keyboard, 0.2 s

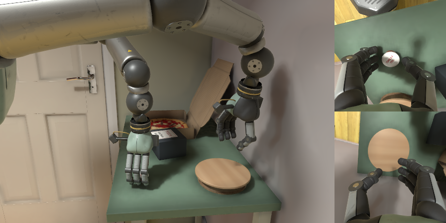R 194 292 647, -10 97 21, -44 -23 87, 36, tips 0 -28 145, 23 26 146, 0 26 146, -23 26 146. L -78 415 664, 0 100 0, 17 0 99, 55, tips 0 37 145, 23 -35 146, 0 -36 147, -23 -36 147. Base. Camera 440, 0 30 95, 100 0 0

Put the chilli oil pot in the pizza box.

R> x1 L> f6
